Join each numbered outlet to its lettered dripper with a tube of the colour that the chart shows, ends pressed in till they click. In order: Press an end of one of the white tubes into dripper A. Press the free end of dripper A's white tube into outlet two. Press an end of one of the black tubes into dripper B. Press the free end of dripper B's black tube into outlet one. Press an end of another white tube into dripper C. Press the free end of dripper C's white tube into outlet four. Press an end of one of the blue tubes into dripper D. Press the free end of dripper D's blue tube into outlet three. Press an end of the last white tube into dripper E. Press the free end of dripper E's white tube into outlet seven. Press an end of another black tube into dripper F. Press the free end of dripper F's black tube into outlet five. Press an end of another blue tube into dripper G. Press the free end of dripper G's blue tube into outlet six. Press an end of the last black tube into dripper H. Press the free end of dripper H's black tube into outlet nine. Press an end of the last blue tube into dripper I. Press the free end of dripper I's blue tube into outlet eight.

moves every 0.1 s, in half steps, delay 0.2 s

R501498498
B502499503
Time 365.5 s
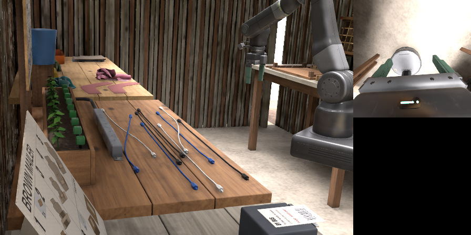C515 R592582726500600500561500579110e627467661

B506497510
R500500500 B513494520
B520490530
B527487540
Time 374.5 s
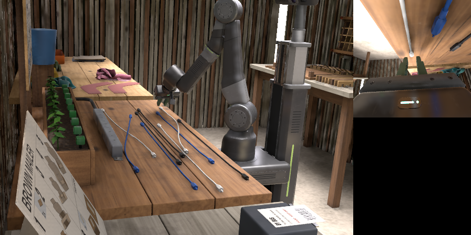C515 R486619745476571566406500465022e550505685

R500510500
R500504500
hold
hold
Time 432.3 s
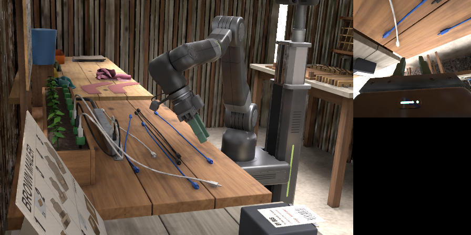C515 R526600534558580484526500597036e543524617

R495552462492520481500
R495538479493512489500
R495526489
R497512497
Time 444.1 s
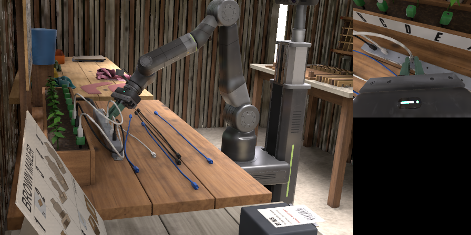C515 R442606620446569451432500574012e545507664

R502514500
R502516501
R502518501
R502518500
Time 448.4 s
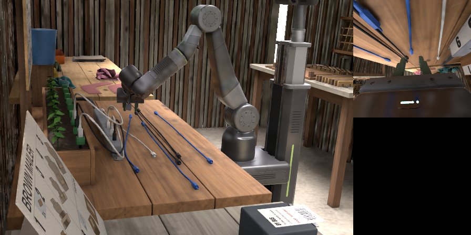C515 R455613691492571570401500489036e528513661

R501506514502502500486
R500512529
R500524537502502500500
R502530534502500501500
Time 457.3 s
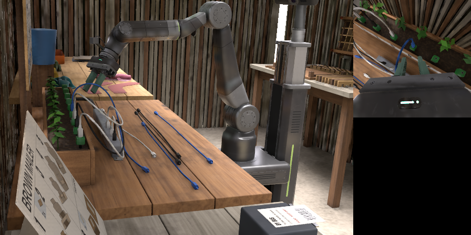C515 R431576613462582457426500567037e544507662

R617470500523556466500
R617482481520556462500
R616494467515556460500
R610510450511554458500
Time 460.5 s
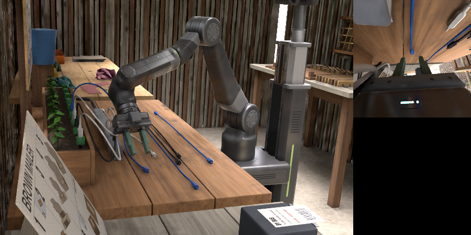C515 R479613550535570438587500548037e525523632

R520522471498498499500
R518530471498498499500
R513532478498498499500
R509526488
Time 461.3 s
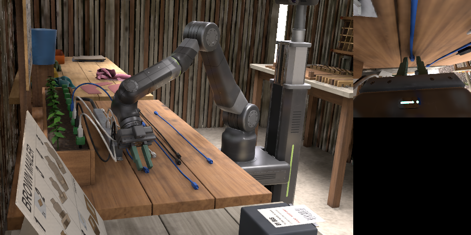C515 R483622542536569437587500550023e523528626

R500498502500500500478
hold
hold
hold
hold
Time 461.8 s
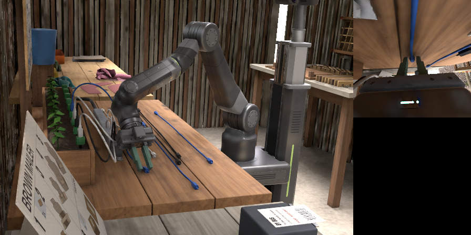C515 R483622542536569437587500550013e523528626

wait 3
R504478507
R506458515499498502500
R508446527494492518500
R511448537490484535500
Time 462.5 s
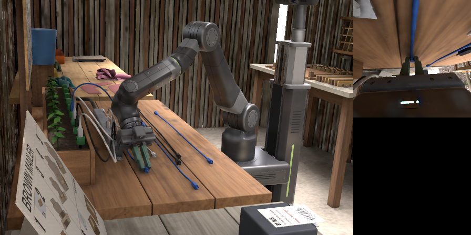C515 R483618543536569437587501550012e525526628

R512448553487478548500
R513450565488474556500
R511454575491472558500
R508460578493472559500
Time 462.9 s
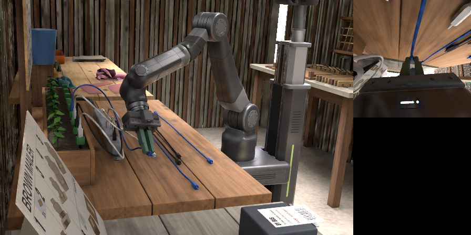C515 R485609551524572435576528559012e537515640

R504466581495472559500
R503470583498472560500
R496472587500472562500
R490476589504472563500
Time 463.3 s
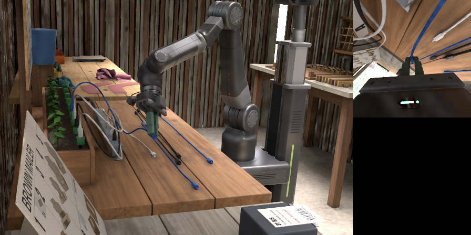C515 R487601568505575434543558569012e551507655

R484480590508474560500
R477484587510476559500
R467490588514478560500
R458496586520478561500
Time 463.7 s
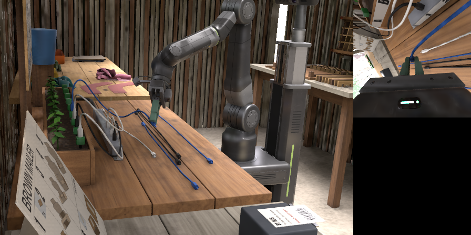C515 R484596587484575435499565576012e563503668

R445500581526478558500
R431506574529478555500
R421516559533476552500
R415524542534474550500
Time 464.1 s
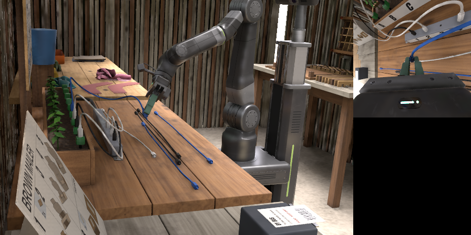C515 R474595605463572442461545581012e567503672

R417528521535474545500
R423530506531476538500
R436530490520484522500
R448528481
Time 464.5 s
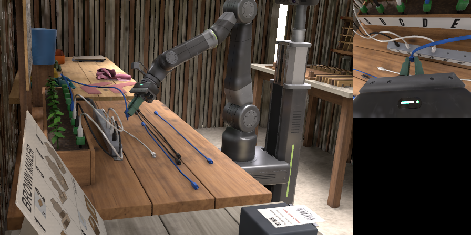C515 R455601612447570451434503575012e556504666

R465520481
R478512487
R490504494
hold
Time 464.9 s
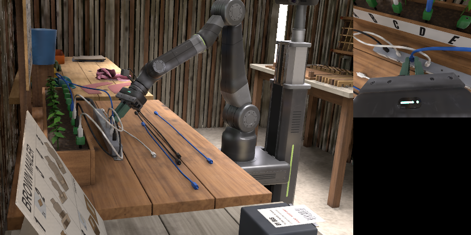C515 R447605609446570452432498574012e547506661

hold
hold
R502500500
hold
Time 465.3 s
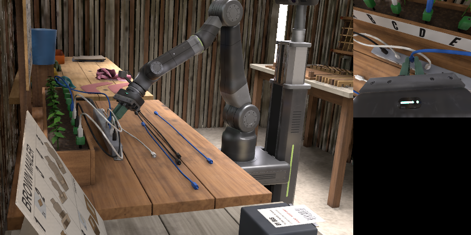C515 R446606608446569452432498574012e547507660

hold
hold
hold
hold
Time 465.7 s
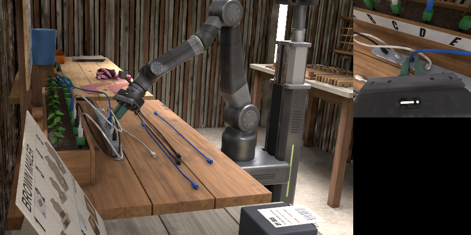C515 R446606608446569452432498574012e547507660

hold
hold
hold
hold
hold
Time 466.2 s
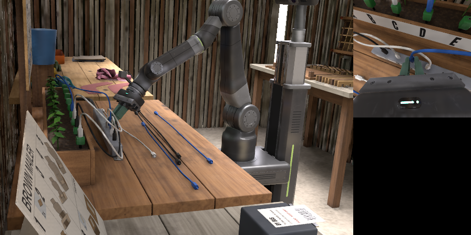C515 R446606608446569452432498574012e547507660

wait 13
R500506502502500500500
R500514500
R500516500502500500500
R500516500
R500518502
R500518502
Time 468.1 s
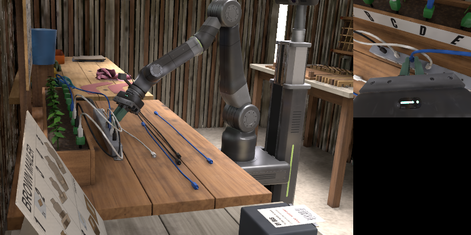C515 R446609608446570453432498574012e545507659

R500520502
R500522502
R500520502
R500514502
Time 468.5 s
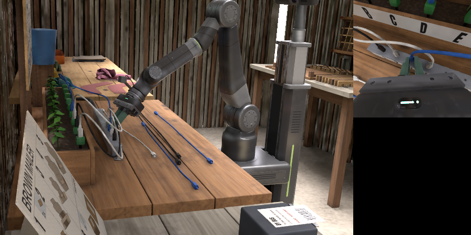C515 R446611608446569453432497574012e543508658

hold
hold
hold
R500510502503500497514
R500508502503500497509
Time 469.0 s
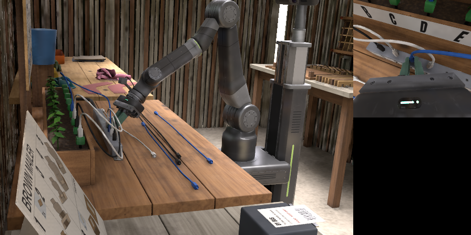C515 R446612608446569452432497574012e543508658

R500506502501500498500
R498502500500500500508
R500500500
R502498501
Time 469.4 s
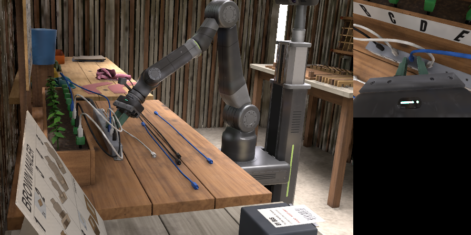C515 R446612608446570453432498573026e543508658

R513484511
R526466523
R539448536500500500504
R546436547500500500507
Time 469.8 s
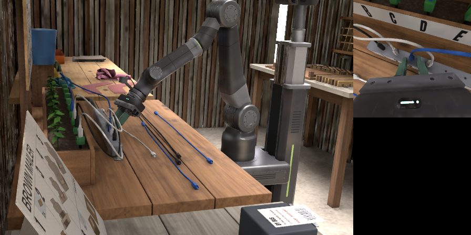C515 R449609610446570453432497573026e547506661

R549428559
R549422571501500498503
R544426582507494494500
R533434589512488489500
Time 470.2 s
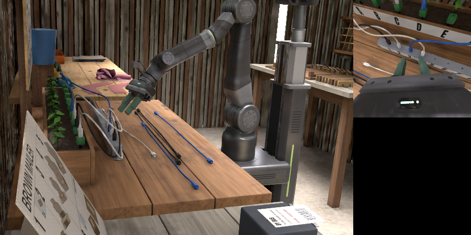C515 R459594623447570453432498573036e565503672

R519448598524476478500
R508462607536464469500
R492478615544460467500
R476490618549458470500
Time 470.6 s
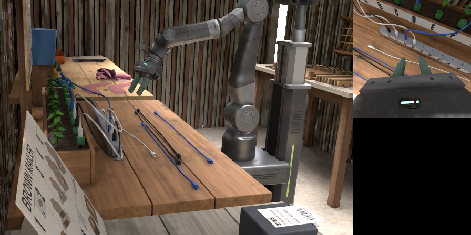C515 R464582643465584458420497560036e572502676

R460504620551458474500
R450516619552458476500
R442528612553458480500
R435536608556458485500
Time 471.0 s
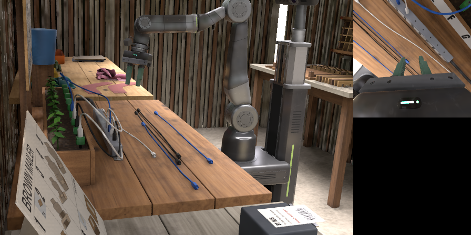C515 R457582669492599485405497532036e552504673

R430542605557456491500
R429548599558456495500
R427556593558458501500
R425560585557458505500
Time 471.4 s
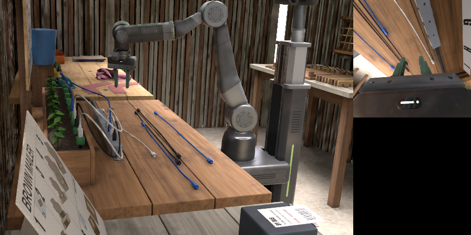C515 R442591691499597524400499501036e532510671

R429562576555460508500
R437564564550462511500
R452560548540468511500
R466552532531474511500
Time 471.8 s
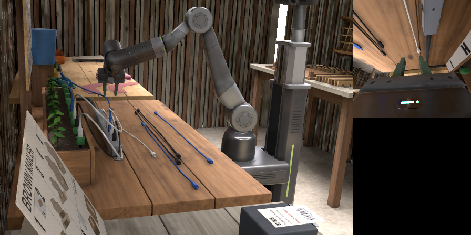C515 R428604708483581557404500472036e520516670

R482540519518484508500
R492528508
R497514503
R500504500
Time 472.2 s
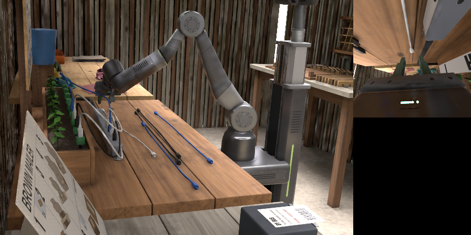C515 R423613713472571565408500461036e514520671

hold
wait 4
R501500498
hold
hold
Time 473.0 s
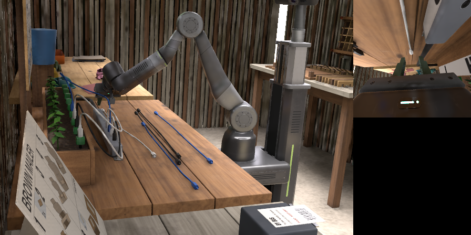C515 R423613712472571565408500461036e514520671

hold
R499504513500500500486
R494510526500498500500
R490520535
R490528535500498500500
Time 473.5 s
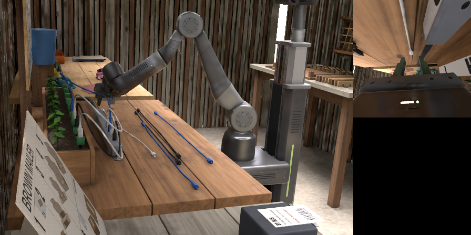C515 R422614715472571565408500460036e512521672

R494532526
R498526517
R499518506
R502510501
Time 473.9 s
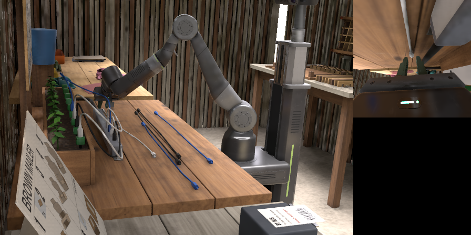C515 R420620721471571564409500460022e508524675

R502504500
hold
hold
R502498500500500500478
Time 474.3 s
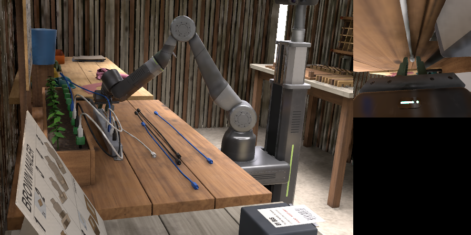C515 R420622721471571564409500460022e507524675

hold
hold
hold
hold
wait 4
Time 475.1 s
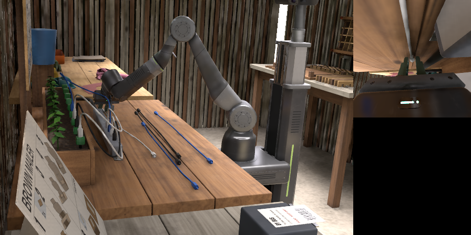C515 R420622721471571564409500460014e507524675

hold
R503478497498502499500
R505454497495504497500
R512432491487510495500
R519422483477514491500
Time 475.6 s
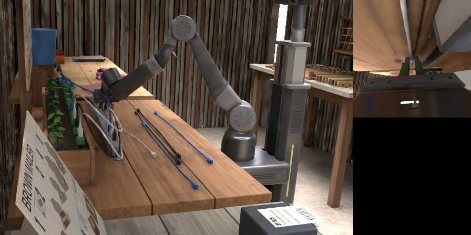C515 R420618721473572563408500461014e509523675

R524410470469518489500
R527406457462522488500
R530404444460522489500
R533406437460522489500
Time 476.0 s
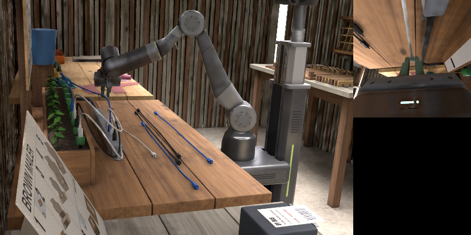C515 R424600715486586549404499473014e518517674

R530410427461522491500
R525414420459524493500
R520420411460524495500
R515426404460522497500
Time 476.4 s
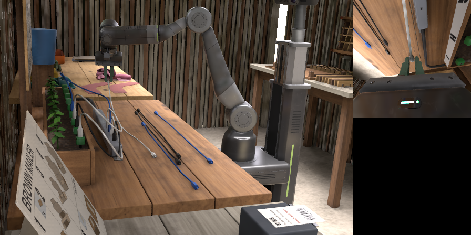C515 R430579698498598520400500491014e523514674

R509436397459522499500
R499446391459524499500
R490456387459524501500
R482466385460522503500
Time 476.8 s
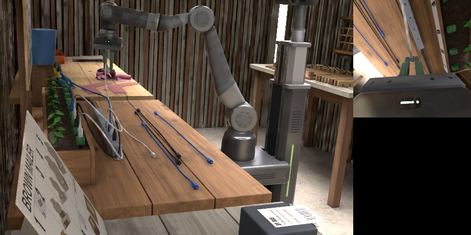C515 R431567679499600495400499505014e524514672

R473478383460522505500
R465490383459524508500
R457506385459524510500
R452518392460524511500
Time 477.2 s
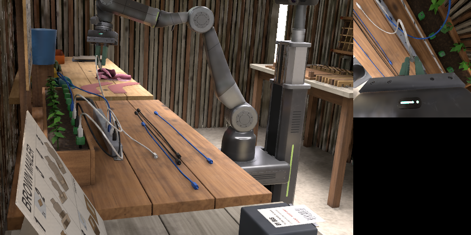C515 R426562654493594468402500521014e523515669

R448536399462524513500
R448548409462524513500
R454562425464522514500
R462568441468520514500
